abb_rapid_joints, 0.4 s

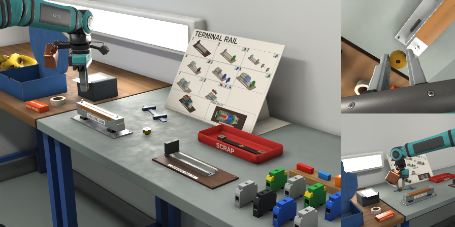R joints 3 4 102 0 74 -109, 687 -28 102, 0 0 -100, -96 -28 0, 25. Camera -1008 -910 635, 90 30 -32, 31 -95 -3
MoveAbsJ [2.6,3.6,101.9,0.0,74.1,-109.0], vmax, fine, tool0;
g_MoveTo 25.2;

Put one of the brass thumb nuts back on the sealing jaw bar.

MoveAbsJ [3.0,0.8,105.3,-0.2,73.7,-162.4], vmax, fine, tool0;
g_MoveTo 0.6;
